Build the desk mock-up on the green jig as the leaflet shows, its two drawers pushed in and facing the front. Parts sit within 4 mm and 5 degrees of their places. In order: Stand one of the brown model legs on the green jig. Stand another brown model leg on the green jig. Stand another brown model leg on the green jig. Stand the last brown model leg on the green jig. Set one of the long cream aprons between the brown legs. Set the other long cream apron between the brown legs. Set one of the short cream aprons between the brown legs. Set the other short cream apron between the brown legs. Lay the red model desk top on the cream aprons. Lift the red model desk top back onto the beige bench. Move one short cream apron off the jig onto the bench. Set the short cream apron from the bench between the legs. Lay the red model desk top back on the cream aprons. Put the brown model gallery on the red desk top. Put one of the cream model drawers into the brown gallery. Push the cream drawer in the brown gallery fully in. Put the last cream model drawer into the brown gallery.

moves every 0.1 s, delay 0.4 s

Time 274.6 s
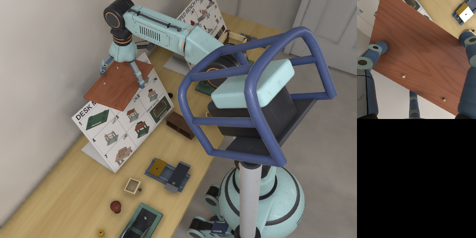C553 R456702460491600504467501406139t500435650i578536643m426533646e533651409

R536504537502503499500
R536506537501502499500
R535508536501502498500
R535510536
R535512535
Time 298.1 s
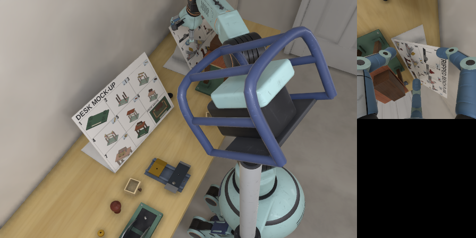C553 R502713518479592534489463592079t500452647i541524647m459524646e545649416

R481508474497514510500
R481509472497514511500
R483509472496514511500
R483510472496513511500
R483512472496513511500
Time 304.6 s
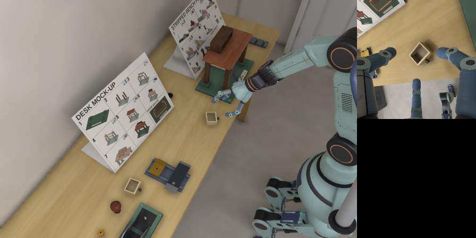C553 R546769466434575498575566507080t500452647i541524647m459524646e621651426

hold
R500500500
hold
R498502500
R495506499
R491511499
R488515498500499500500
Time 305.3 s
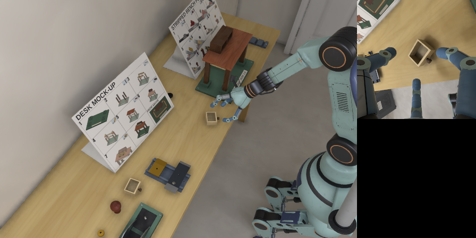C553 R545771465433574498574567502080t500452647i541524647m459524646e619653428

R486516498
R487515499
R490512500
R494507500
R497503500
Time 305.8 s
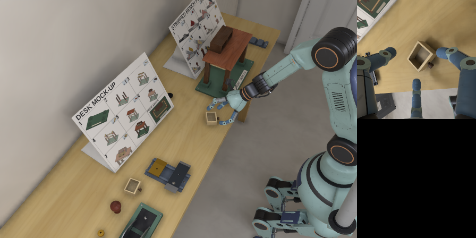C553 R539778464433574497574567503080t500452647i541524647m459524646e613657432

hold
R500500500
Rt500506500i495497500m505497500
Rt500502500i498499500m502499500
Rt500505499i493496499m507496499
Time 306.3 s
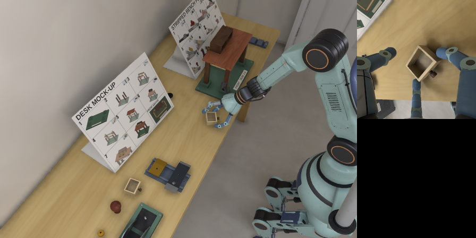C553 R537781464433574497574567503080t500452647i541524647m459524646e609659434

Rt500505500i496497500m504497500
Ri496498500m504497500
Rt500504500i496498500m504498500
Rt500502500i499500500m501500500
Rt500504499i494497499m505497499
Rt500508498i489494497m511494497
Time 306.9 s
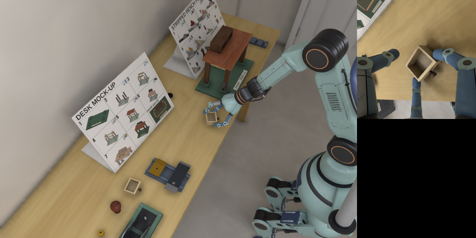C553 R537781464433574497574567503065t500460647i535520646m465520646e609659434

Rt500510497i485492496m515492496
Rt500507498
Ri487496497m513496497
Rt500493503i498503501m502503501
Rt500493503
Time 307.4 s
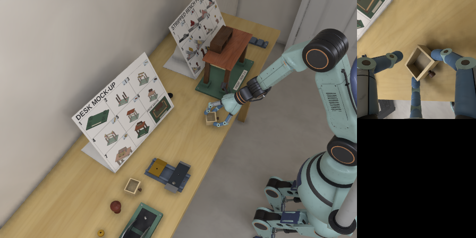C553 R537781464433574497574567503055t500468645i534516646m466516646e609659434

Ri497504501m503504501
Ri495503500m505503500
hold
Ri494500499m506501499
R500499500m507500499
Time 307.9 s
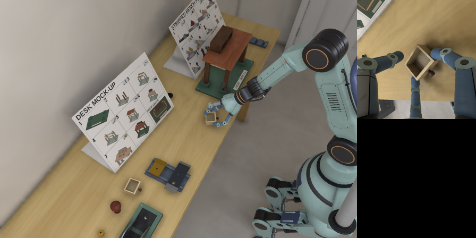C553 R537781464433574497574567503060t500465647i534519647m466518647e609659434

R500495500i493499499
R500489500m507499499
R501479502500501501500i492499498m508498499
R503469505500502501500i491498498
R507461509501504502500m509497498
R510457514502506504500i491498498
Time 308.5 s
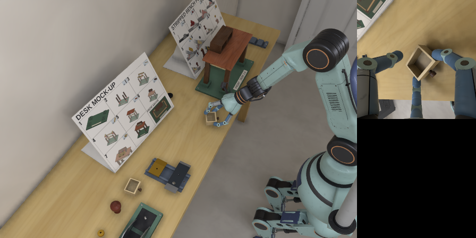C553 R537779464433574497574567503060t500464647i534520647m466520647e611658433

R512456516502508505500i490498498m510497498
R514456518503508505500m511497498
R515457519503508505500i489498498
R514458520502509505500i489497497m511497497
R515459523502509505500i488497497m512497497
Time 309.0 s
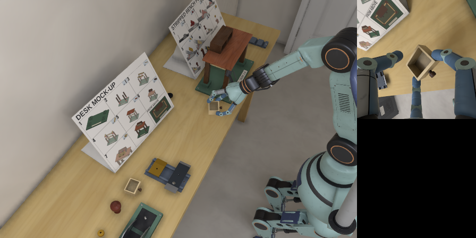C553 R540760469429571504571571499060t500464647i534519647m466519647e624649422

R516462526502509504500
R517466531502509503500m513498497
R517472535502509503500i487497497
R518480540501509503500
R518488544500509502500i486497497m514498497
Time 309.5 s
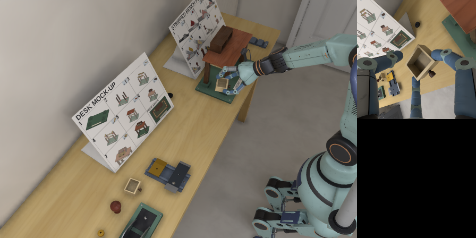C553 R549736481425563519563577491059t500464647i534518647m466518647e635644411

R518494546499509501500
R519498547499509500500i485497497m515498497
R519502546498509500500
R519504545498509500500
R519507545498509500500i484498496m516498496
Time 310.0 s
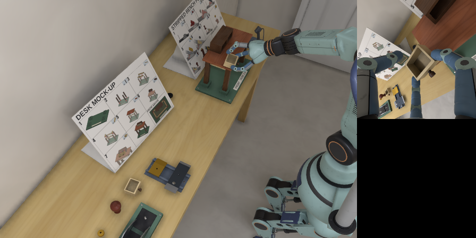C553 R558725502426560532557580482059t500464647i534518647m467518647e634645415

R517509543498508501500
R510510536499506501500m517498496
R503509527500504500500i483497496
R498507517
R496504508500501500500i482497496m518498496
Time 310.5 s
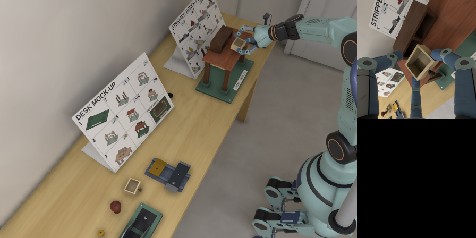C553 R569727530432561541552579468058t500464647i533518647m467518647e631649430

R497502502
hold
R499500499i481498495m519498495
hold
Rm520498495
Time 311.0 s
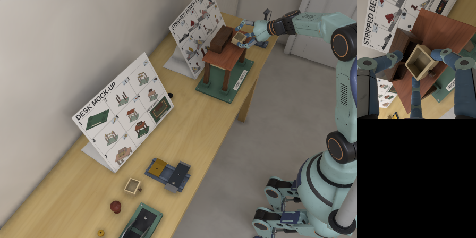C553 R569731539434562543551579466058t500464647i533518647m467518647e630653437

Ri480497495
R500500500500500501500
R499500501501500502500m521498495
R499500501502499503500i479497495
R499499500502499503500m521497494
R498499501501499502500i478497494
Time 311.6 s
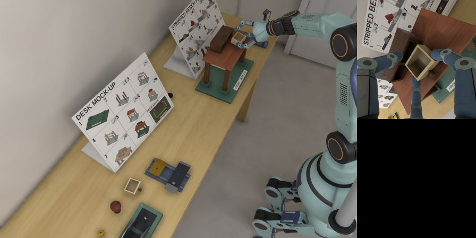C553 R569731539434561543551579466058t500464647i533518647m467518647e630653437

R496500501m522497494
R495502501
R494502500i477497494
R495502500m523496494
R495502500
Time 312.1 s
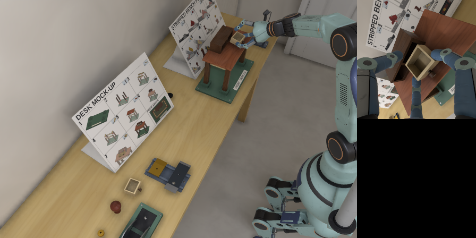C553 R568730539430558543548582468059t500464647i533518647m467519647e629653438

R495501500499499500500i476497493m523496493
R497500501498498498500
R498499502498498495500m524496493
R497498503497497493500i475497493
R496497503496495492500
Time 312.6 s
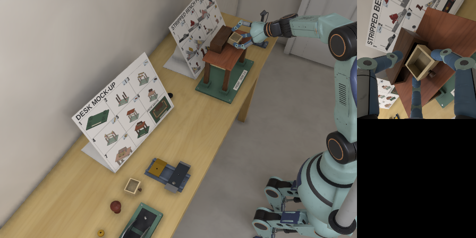C553 R565731539430558543548582468058t500464647i533518647m467519647e628654439

R497497504496495492500
R498498503497497494500i474496492m525495492
R499499501498499497500
hold
Ri473496492
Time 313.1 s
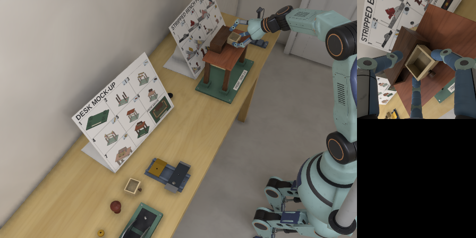C553 R563731540435567535559574468058t500464647i533518647m467519647e627656442

Rm526495492
R499500501i473496491
R497499502
R493499503499500499500i472496491
R490500505m527495491
R490500506499500499500
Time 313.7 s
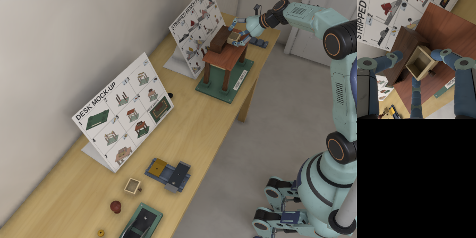C553 R563730541437571532563571467058t500464647i533518647m467519647e627656443

R492499505i472496491
R495499503t500487500i482503494m517501495
Rt500484500i487506496m512504496
R500500500i490507497m510506497
Rt500494500i492505497m508505497
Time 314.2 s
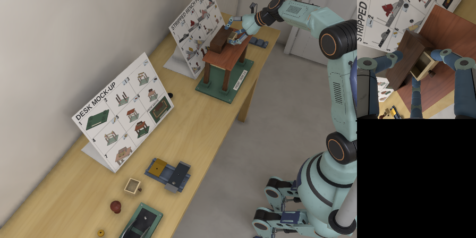C553 R558730543438572531564569466058t500464647i533518647m467518647e625658446

Ri494505498m507503498
Ri496505499m505503499
Ri497505500m503503500
Ri500503500m502503500
Ri502501501m501504500
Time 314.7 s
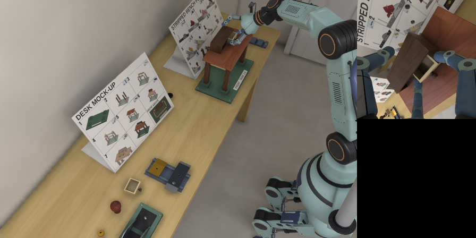C553 R558730543438572531564569466075t500449647i533526645m466525645e625659446

Ri503500501m498501500
Ri504500501m496500501
Ri506499501m494499501
Ri507498501m492498501
Ri506498500
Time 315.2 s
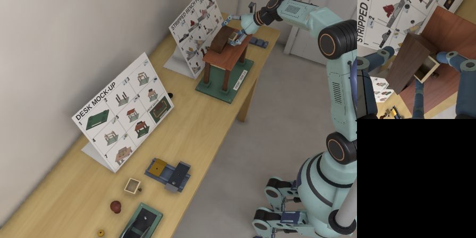C553 R558730543438572531564569466080t500448647i536529646m465529646e625659446

Ri504498500m496498500
Rm498499500
hold
hold
R504499498500500499500
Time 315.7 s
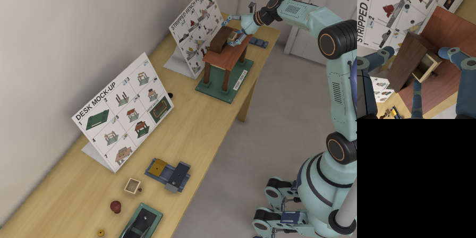C553 R558730543438572531564569466087t500448647i545526647m456526647e625659446

R509499496
R515499496499500499500
R519500498499500499500
R520502504
R518504510
R515503515
